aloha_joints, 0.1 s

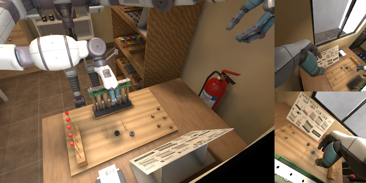R joints 88 22 -93 111 41 -87 87, 613 99 231, 1 -5 -100, 100 7 0, 41, tips 21 27 153, 33 89 155, 9 89 154. L joints 101 37 -19 27 59 -106 -12, 809 541 595, -26 -47 -85, -96 20 18, 42, tips 22 -27 153, 30 -89 155, 6 -89 154. Torso joints 560. Base. Camera 1145 -17 807, -63 32 -71, 41 91 4
[1.757, 0.638, -0.326, 0.478, 1.038, -1.845, -0.201, 0.36, 0.022, -0.027, 0.153, 0.030, -0.089, 0.155, 0.006, -0.089, 0.154, 1.539, 0.386, -1.628, 1.939, 0.713, -1.521, 1.513, 0.35, 0.021, 0.027, 0.153, 0.033, 0.089, 0.155, 0.009, 0.089, 0.154, 0.560, 0.000, 0.000, 0.000]

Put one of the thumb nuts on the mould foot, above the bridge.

[1.756, 0.639, -0.326, 0.481, 1.039, -1.846, -0.200, 0.36, 0.022, -0.026, 0.153, 0.030, -0.089, 0.155, 0.006, -0.090, 0.155, 1.500, 0.414, -1.649, 1.848, 0.672, -1.381, 1.455, 0.35, 0.021, 0.027, 0.153, 0.034, 0.089, 0.155, 0.009, 0.089, 0.154, 0.561, 0.000, 0.000, 0.000]
